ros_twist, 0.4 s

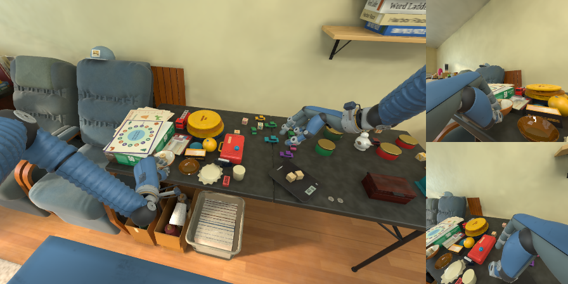R 771 -163 264, -14 63 -76, 98 22 0, 26, tips 27 39 197, 28 111 200, 11 70 119, -18 65 106. L 639 385 76, 73 -2 -69, -52 -67 -53, 0, tips 28 -63 197, 31 -87 200, 11 -72 101, -19 -69 90. Camera 104 20 764, 74 16 -66, 21 -98 0

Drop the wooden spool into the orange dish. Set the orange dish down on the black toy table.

right_twist: {linear: {x: -0.001, y: 0.000, z: 0.000}, angular: {x: 0.00, y: 0.00, z: 0.00}}
right_gripper: {position: 0.026}
right_thumb: {thumb_x: 0.000, thumb_y: 0.000, thumb_z: 0.000}
right_index: {index_x: 0.000, index_y: 0.000, index_z: 0.000}
right_middle: {middle_x: 0.000, middle_y: 0.000, middle_z: 0.000}
right_ring: {ring_x: 0.000, ring_y: 0.000, ring_z: 0.000}
left_twist: {linear: {x: 0.006, y: 0.002, z: -0.074}, angular: {x: 0.00, y: 0.00, z: 0.00}}
left_gripper: {position: 0.000}
left_thumb: {thumb_x: 0.000, thumb_y: 0.000, thumb_z: 0.000}
left_index: {index_x: 0.000, index_y: 0.000, index_z: 0.000}
left_middle: {middle_x: 0.000, middle_y: 0.000, middle_z: 0.000}
left_ring: {ring_x: 0.000, ring_y: 0.000, ring_z: 0.000}
